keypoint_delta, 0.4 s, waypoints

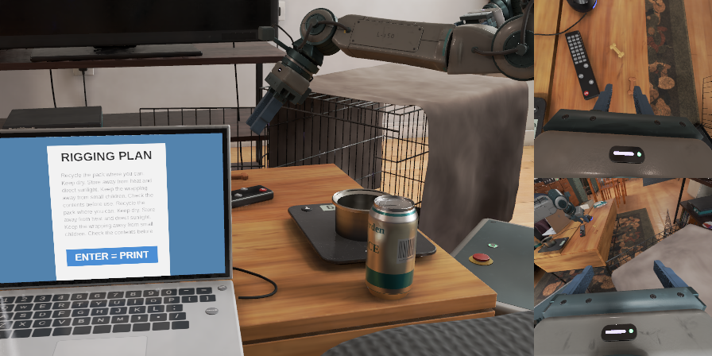R 457 188 1710, -86 38 -34, -32 13 94, 110. L -19 297 1238, -59 80 -11, -18 0 98, 38. Camera 407, 0 31 95, 100 -1 0

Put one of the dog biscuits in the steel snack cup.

R500500500500500500500500500 L482551524499498505495499505
